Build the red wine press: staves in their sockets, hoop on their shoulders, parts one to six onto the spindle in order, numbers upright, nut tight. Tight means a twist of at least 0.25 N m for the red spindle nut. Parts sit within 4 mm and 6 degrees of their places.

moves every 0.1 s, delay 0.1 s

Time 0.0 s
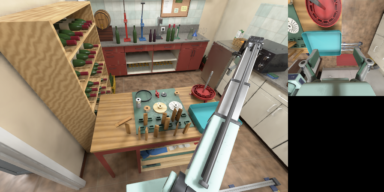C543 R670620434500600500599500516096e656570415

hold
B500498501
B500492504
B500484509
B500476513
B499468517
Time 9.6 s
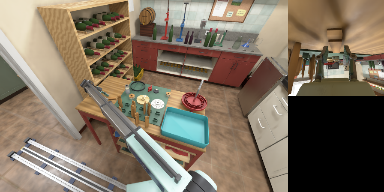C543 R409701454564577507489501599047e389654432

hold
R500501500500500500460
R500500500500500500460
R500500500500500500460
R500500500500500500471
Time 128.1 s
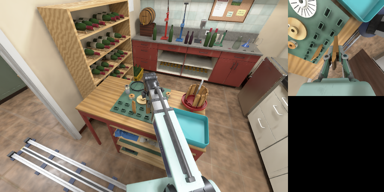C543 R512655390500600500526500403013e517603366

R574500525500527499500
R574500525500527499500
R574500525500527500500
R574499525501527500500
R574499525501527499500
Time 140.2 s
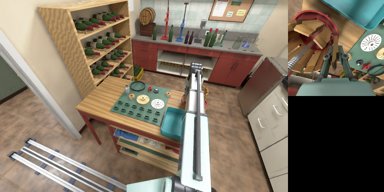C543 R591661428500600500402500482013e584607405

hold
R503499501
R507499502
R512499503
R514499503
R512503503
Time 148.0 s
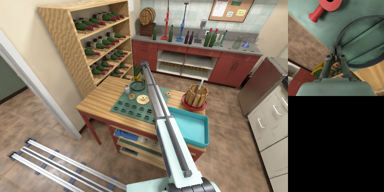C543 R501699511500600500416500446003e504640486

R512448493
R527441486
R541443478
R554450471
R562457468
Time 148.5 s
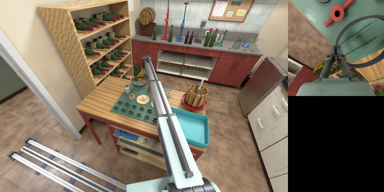C543 R506682508501600500416501446003e511623482

R564462466
R566463466
R566463465
R565463466
R565463466
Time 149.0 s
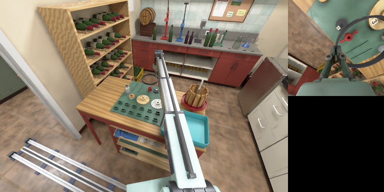C543 R535662493501600500416501446003e535608468

R565463466
R566463465
R566463465
R565463466
R565463466
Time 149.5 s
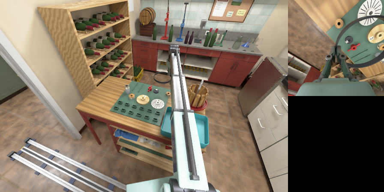C543 R563647479501600500416501446003e560594454

R565463466
R566464465
R566463465
R565464465
R565464466
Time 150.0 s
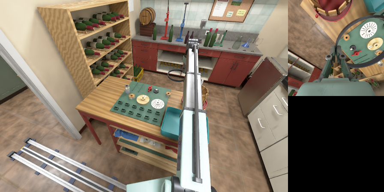C543 R591632464500600500416501446003e585581441

R566468465
R567479465
R565494466
R556519471
R543541477
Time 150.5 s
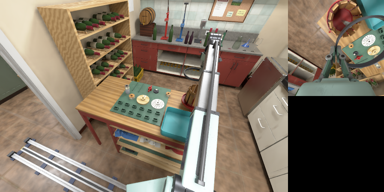C543 R619621450500600500416501446003e610571428

R527558485
R515561492
R506551497
R502536499
R501519499
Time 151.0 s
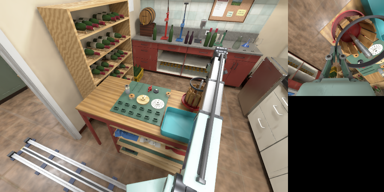C543 R631642444501600500416501446003e620590421

hold
R500501500
hold
R499499500499500501500
hold
hold
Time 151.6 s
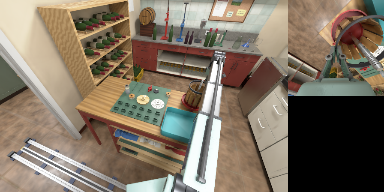C543 R632647444501600500416501446003e620594421

R500499500
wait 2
R500503500
R501507499
R501512500
R501513500
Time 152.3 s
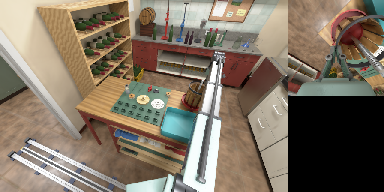C543 R632648443500600500416500446003e620595422

R500512500
R500509500
hold
hold
hold
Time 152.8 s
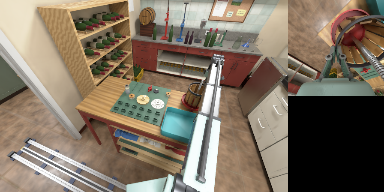C543 R632652444500600500416500446003e621599422

R500501500500500500512
hold
hold
hold
R500502500
hold
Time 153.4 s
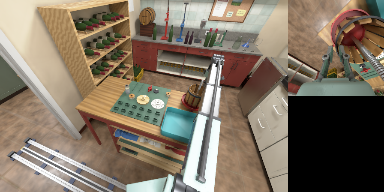C543 R632652444500600500416500446018e621599422

R500498500
R500490500
R499476501
R496458502500499500500
R488453505498497499500
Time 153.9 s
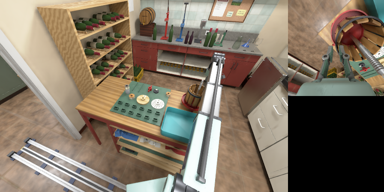C543 R632648444500600500416500446018e621596422

R475460509496494497500
R459481511494491496540
R444504510493487494540
R434521506492485493540
R428531501491484492527
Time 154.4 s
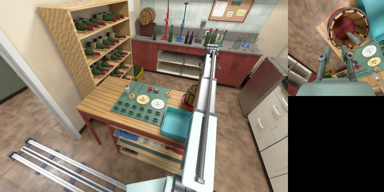C543 R617638447506600494423501437045e608585427

R427535498491484492500
R427536495492484492500
R428536493492484491500
R428535491493484491500
R428535490493484490500
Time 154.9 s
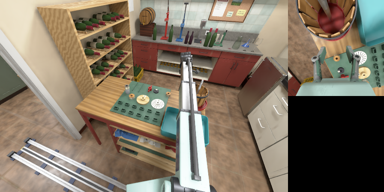C543 R589651446520597485438500421060e573599430

R428535489494484490500
R428535488494484490500
R428535487495484490500
R429536486495484490500
R430537486496484489500
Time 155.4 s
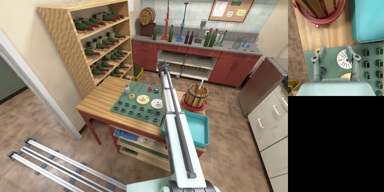C543 R559666441538591483458500409060e538616426

R438542487497485490500
R450549490498488492500
R467548493498492495500
R482540496
R492526498
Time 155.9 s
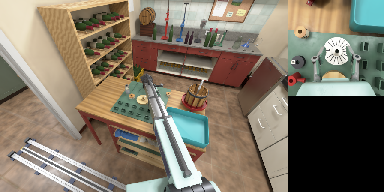C543 R534686436553584488478500402060e509635418

hold
hold
R500501500
hold
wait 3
R500507501
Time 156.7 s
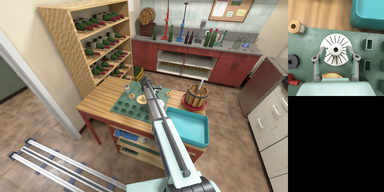C543 R533691436553584488479500402060e507641418

R500513501
R500519501
R500519501
R500516501
R500511501
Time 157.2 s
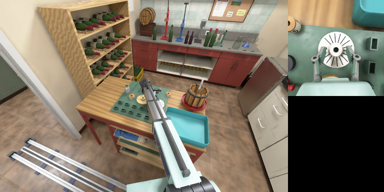C543 R533697436553584488478500402060e507646418

R500506500
hold
hold
R500500500500500500460
R500500500500500500460
R500500500500500500460
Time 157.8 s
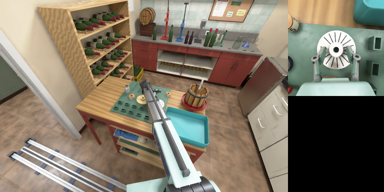C543 R533699436553584488479500402060e507648418

R500501500501500500460
R501502500501500500490
R501502500501500500490
R501502500500500500490
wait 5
R501494500
R501484500
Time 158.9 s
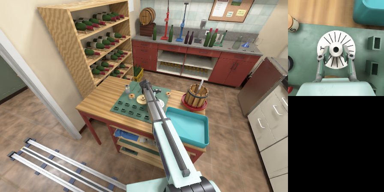C543 R532699436553584488478500402039e507648419

R503465500
R505448499
R511434500
R518427499
R528426499
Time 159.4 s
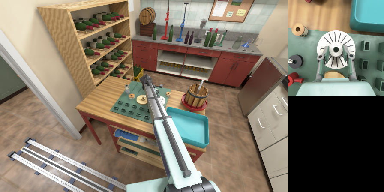C543 R534684436553584488479500402039e509634418

R536429498
R545434498
R552439498
R558445498
R562450497
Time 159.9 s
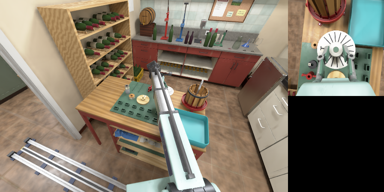C543 R550654435553584488479500402039e522609417

R565453497
R567454497
R567454498
R567454497
R566454497
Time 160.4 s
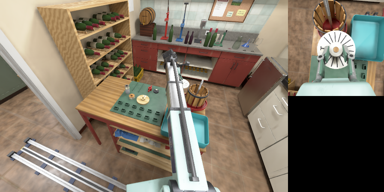C543 R577634434553584488479500402039e546591417

R566455497
R564461497
R559470498
R548491498
R535511499
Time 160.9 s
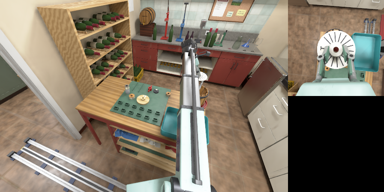C543 R602617434553584488479500402039e570576417

R521524499
R510525500
R503516500
R500508500
hold
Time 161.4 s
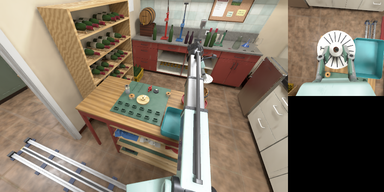C543 R614623433553584488479500402039e578581416

hold
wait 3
R500505500
R500511499
R500517499
R500521500
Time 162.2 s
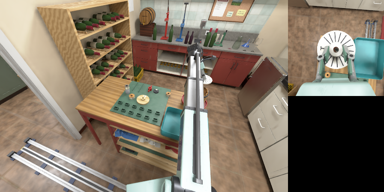C543 R614625433553584488479500402039e578583416

R499529500
R500539500
R499547500
R500553500
R500555500
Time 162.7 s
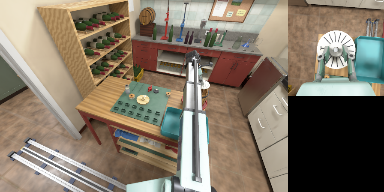C543 R614638433553584488478500402039e578595416

R500555500
R500553500
R499549500
R499540500
R499530500
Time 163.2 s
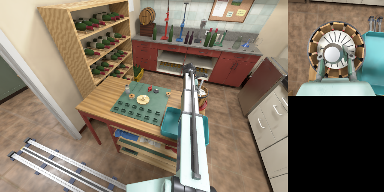C543 R614661433553584488478500402039e578615416

R500520500
R500512500
hold
R500502500
hold
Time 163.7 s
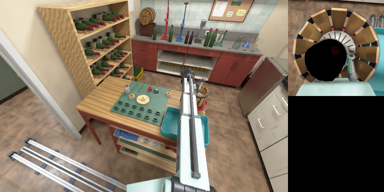C543 R614670433553584488478500402039e578623415

hold
R500501500500500500515
hold
hold
R500500500
R500496500
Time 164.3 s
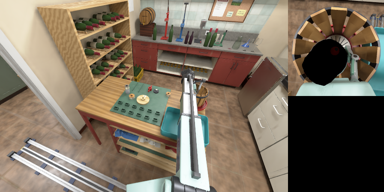C543 R614670433553584489478500402054e578623415

R500490500
R500476500
R500459500
R494448501
R485447503500499499500
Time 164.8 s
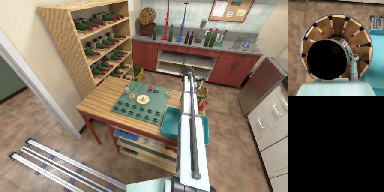C543 R614666433553584489479500402054e578617415

R469460505
R451479509500498499500
R437496512500497500500
R428506514500496500500
R425511515500496500510
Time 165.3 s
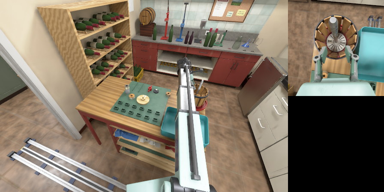C543 R599649436554584490481501402054e565605417

R424513515500496500500
R424514515
R424514515500497501500
R424514516500497501500
R424513516500496501500
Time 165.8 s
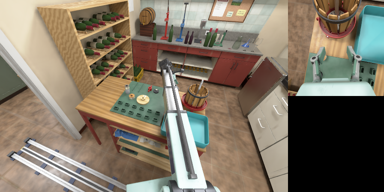C543 R567654442554584493486501401064e537609421

R424514516500496500500
R424514517500496500500
R425514517500496500500
R425513518500497501500
R425513518500497501500
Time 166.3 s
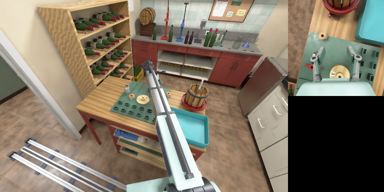C543 R535660449555583496492500400064e508614427

R425513519500497501500
R425514520500496500500
R425514521500496500500
R426513522500496500500
R426513523500496501500
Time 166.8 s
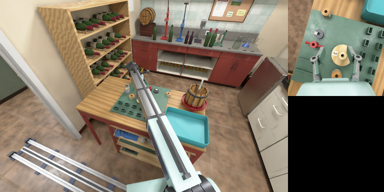C543 R503665457555583498497500400064e480619434

R427513524500497501500
R427514526500497501500
R431513528500497500500
R436512530500496500500
R448510527
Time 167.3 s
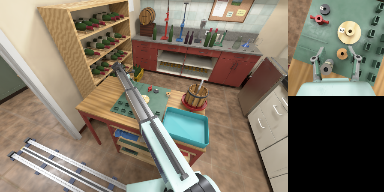C543 R472671467555584501501500400064e452624444

R463508522
R478505514500499501500
hold
hold
hold
